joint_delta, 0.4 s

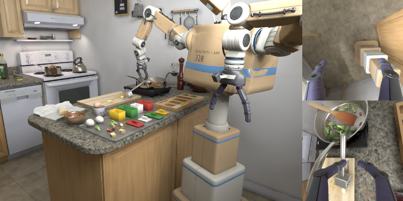R joints -17 130 -61 108 -31 3 -2, 34 -721 1088, -33 -37 -87, -27 92 -29, 26, tips 0 -23 145, 0 20 145. L joints 115 48 -101 133 -84 17 -95, 294 284 1140, 0 0 -100, 0 -100 0, 126, tips 0 75 146, 0 -74 147. Torso joints 658. Base. Camera 912 747 1376, -53 -81 -27, -84 54 1

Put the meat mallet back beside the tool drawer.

R623479375519668421412506t500498502i500505502 L500499500499500500500500 B500500500
